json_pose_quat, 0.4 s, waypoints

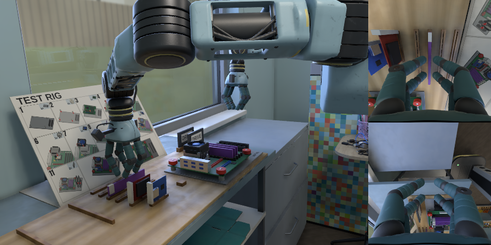R 498 -295 136, 0 13 -99, -100 2 0, 17, tips 19 -17 131, 19 16 132, -19 17 131, -19 -17 131. L 541 276 64, 0 0 -100, 100 1 0, 11, tips 19 14 131, 19 -14 131, -19 -13 131, -19 14 131. Base. Camera -5 783 342, 56 -80 -22, -82 -56 -5
{"right": {"position": [0.498, -0.295, 0.136], "rotation": [0.047, -0.697, 0.714, 0.048], "gripper": 0.017, "thumb": [0.019, -0.017, 0.131], "index": [0.019, 0.016, 0.132], "middle": [-0.019, 0.017, 0.131], "ring": [-0.019, -0.017, 0.131]}, "left": {"position": [0.541, 0.276, 0.064], "rotation": [0.001, 0.705, 0.710, 0.000], "gripper": 0.011, "thumb": [0.019, 0.014, 0.131], "index": [0.019, -0.014, 0.131], "middle": [-0.019, -0.013, 0.131], "ring": [-0.019, 0.014, 0.131]}, "base": [0.000, 0.000, 0.000]}

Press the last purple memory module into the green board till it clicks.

{"right": {"position": [0.498, -0.296, 0.136], "thumb": [0.018, -0.016, 0.131], "index": [0.019, 0.016, 0.131], "middle": [-0.019, 0.019, 0.131]}, "left": {"position": [0.540, 0.275, 0.044], "rotation": [-0.001, 0.707, 0.707, -0.003], "gripper": 0.012, "thumb": [0.019, 0.013, 0.131], "index": [0.019, -0.013, 0.131], "middle": [-0.019, -0.014, 0.131]}, "base": [0.000, 0.000, -0.001]}
